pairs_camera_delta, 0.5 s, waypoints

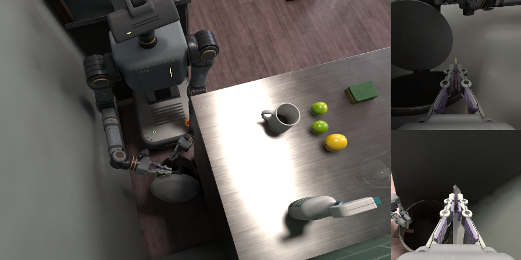R -131 193 1125, 92 28 28, 1 69 -72, 4. L -131 159 1349, -54 62 -56, -80 -58 13, 3. Camera 1723, 0 -31 -95

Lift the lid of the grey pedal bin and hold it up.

R: position x=-1 y=+1 z=+1 rotation rx=+0.3 ry=+0.5 rz=+0.0 grip=-4 | L: position x=+0 y=+0 z=+0 rotation rx=+0.1 ry=+0.2 rz=-0.1 grip=+18
